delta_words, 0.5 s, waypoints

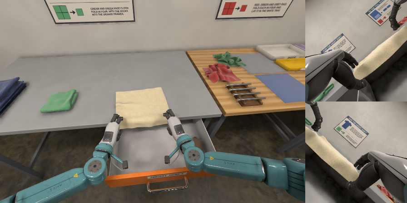R 72 525 371, -19 70 69, -19 -72 67, 55, tips 15 11 124, 21 82 125, 4 82 125. L -155 526 346, 5 69 72, -5 72 -69, 54, tips 15 -12 124, 21 -81 125, 4 -82 125. Base. Head -6 46. Camera 1348, 0 72 70, 100 0 0

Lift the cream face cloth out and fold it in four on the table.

R right 1 down 10 open 1t500500500i500500500m500500500 L left 1 down 9 away 2 tipaway 0 open 1t500500500i500500500m500500500 B500500500 E500500
